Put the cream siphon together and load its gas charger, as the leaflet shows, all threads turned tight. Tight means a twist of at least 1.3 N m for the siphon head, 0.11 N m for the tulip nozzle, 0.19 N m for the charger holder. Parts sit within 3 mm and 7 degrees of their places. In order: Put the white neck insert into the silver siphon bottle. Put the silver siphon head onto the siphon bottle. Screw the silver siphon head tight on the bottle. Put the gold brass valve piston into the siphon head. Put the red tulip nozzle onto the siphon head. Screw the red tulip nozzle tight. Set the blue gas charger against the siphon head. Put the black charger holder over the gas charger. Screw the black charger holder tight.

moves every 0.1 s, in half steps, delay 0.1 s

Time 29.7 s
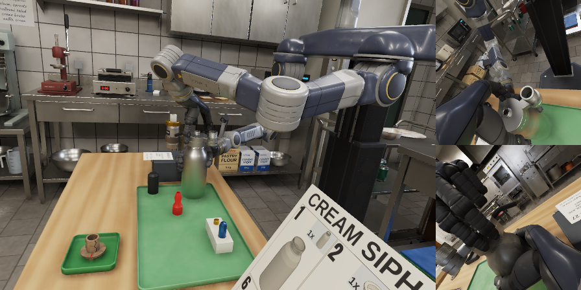C517 R490576443502517402400500498065t515510625i521591626m504589625r488592621l473593607e563573556 L489556447501600500444500417074t515498625i524408625m506409626r490458563l478460556e534518388

L502452499498494501500l500500502
L502458499498482501500r500501501
Rt500527497i500491501r501494501l500499500 L502470499500462500500r500501501e518490468
L502480499501446502500r500501501l501500501
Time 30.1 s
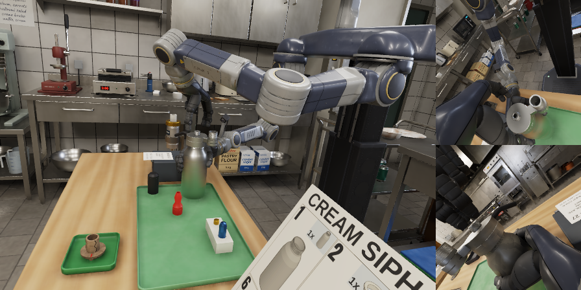C517 R490576443502517402400500498065t515510625i521591626m504589625r488592621l473593607e563573556 L489547447500600499453500412074t515498625i524408625m506409626r490459565l478460558e534514387

L504486499501444502500r500501501
L504490499502452499500
Rt501527497r500495500l500499501 L502494499502472499500l500501501
L502498499500490500500
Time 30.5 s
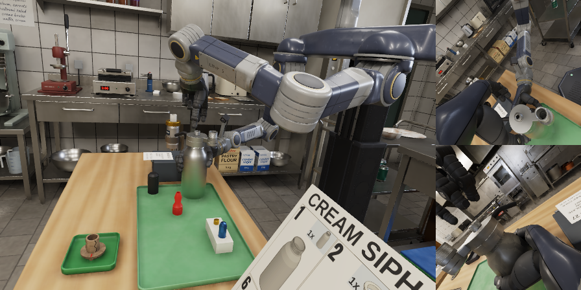C517 R490576443502517402400500498065t515510625i521592626m504589625r488592622l473594607e562572556 L489544447500600500489500401074t515498625i523408625m506408626r490460566l479460559e540515378

hold
Rl501500500 L503498501
L503498501
Lt516493501i501491498m500496500r500500501
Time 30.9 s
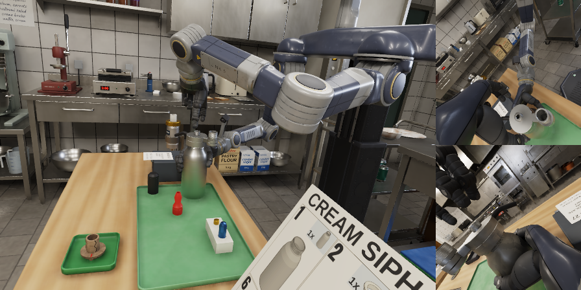C517 R490576443502517402400500498066t515510625i521592626m504589625r488592622l473595607e562572556 L489544447500600500491500400074t515498625i523408625m506408626r490460566l478461560e541515377

Lt544467494i502474492m500486500r499500517l500500504
Lt554441478i502462483m499461493r496473548l496492530
Lt535425460i502463477m498453484r493421545l487457543
Lt496430456i501479484m498460479r494403512l477425522
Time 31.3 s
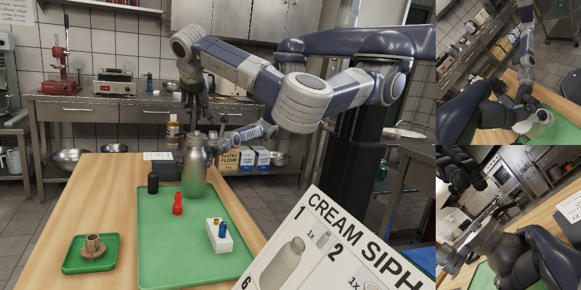C517 R490576443502517402400500498066t515510625i521592626m504589625r488592622l473596607e562572556 L489544447500600500491500400062t570454612i526375613m506378623r488447606l479458582e541515377

Lt483458473i500491492m499479484r496428482l485432497
Lt486483490i500495495m500494495r500479488l494469489
Lt497500501i497507507m500508506r500498498l499491493
Lt496512508i491537524m499543521r501520511l500505503
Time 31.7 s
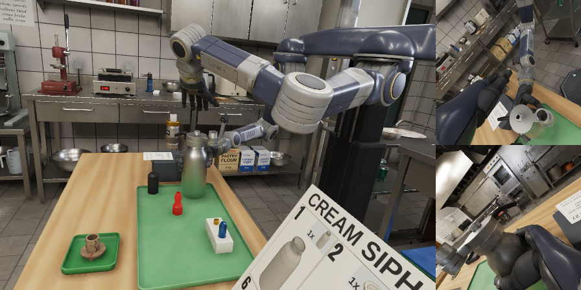C517 R490576443502517402400500498066t515510625i521592626m504589625r488592622l473596607e562572556 L489544447500600500491500400030t561399576i526359600m505350605r483363605l458386593e541515377

Lt489526512i491570528m500588503r504568510l508538511
Lt478538507i496578513m502590465r506591476l517571492
Lt468543495i499552501m502555454r506567451l517563465
Lt477530493i500521497m502516471r503525459l519528459
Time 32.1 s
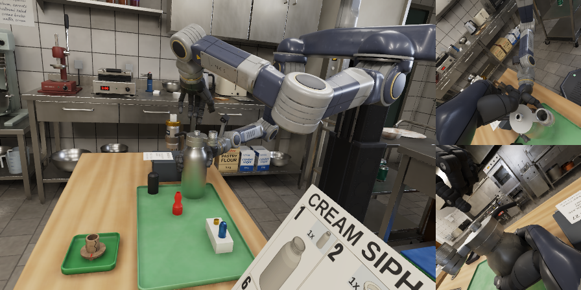C517 R490576443502517402400500498066t515510625i521592626m504589625r488592622l473596607e562572556 L489544447500600500491500400000t541431588i517440628m505450595r488450598l465450594e541515377

Lt488515495i500504499
Rl499499501 Lt494504497i501503499m500500494r500501494
L497500499t498502499i500502499r500500495l500500497
L473506495t498502499i500502499
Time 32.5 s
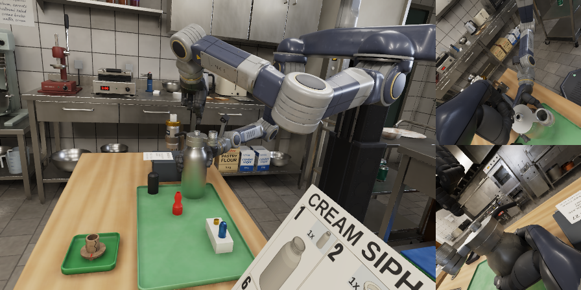C517 R490576443502517402400500498066t515510625i521592626m504589625r488592622l472595607e562572556 L489544447500600500491500400000t523454581i517451625m506456576r490460568l478461561e541515377

Rl500501500 L446514492t498502500i500501500e477488530
L438526493i500503499
L447538494i500501500
Rt501526497l500498501 L471550496
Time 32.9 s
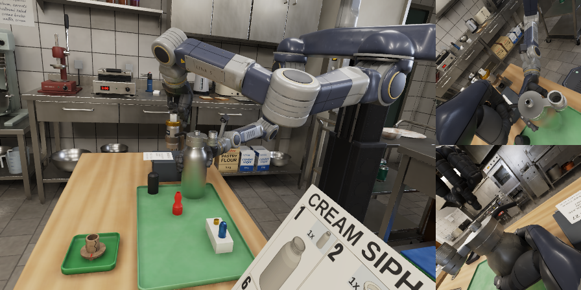C517 R490576443502517402400500498066t515510625i521592626m504589625r488592622l472596607e562572556 L477548445501600500491500400000t521456581i517453624m506456575r490460566l478461560e537514383

L492552501
L502534518501494502500
L508512540501490502500
L526502552500486500500e506506493
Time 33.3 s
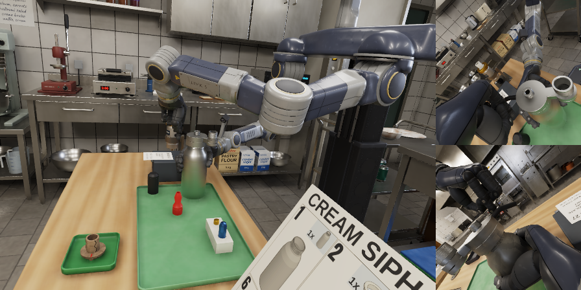C517 R490576443502517402400500498066t515510625i521592626m504589625r488592622l472595607e562572556 L475557447500600500493500400000t521456581i517452625m506456575r490460566l478461560e536519386

L545500558500482500500
L569500547500478500500
L589500527500476500500i500497501
L593500493500476500500e555514435
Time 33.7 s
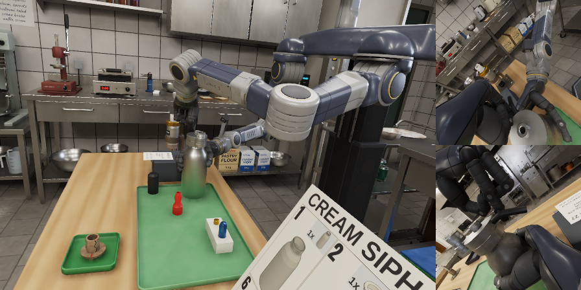C517 R490576444502517402400500498066t515510625i521592626m504589625r488592622l472595607e563572556 L485558458500600500508500400000t521456581i518454624m506456575r490460566l478461560e539521382

L587500464500478500500i499497501e567512428
L566500435500478500500e573512432
L538498418502476499500e576510440
Rl501498501 L502500412500476500500e561506456
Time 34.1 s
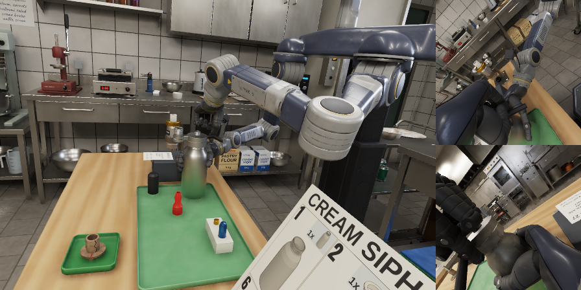C517 R490576443501517402400500499066t515510625i521592626m504589625r488592622l472595607e563573555 L501558448499600500525500403000t521456581i516447626m506456575r490460566l478461560e552524368

L469500417499478498500e534500477
L438500437499478498500e501494497
L417498465500476500500i501505499e473488514
L411498501498476501500i501505498e453484528
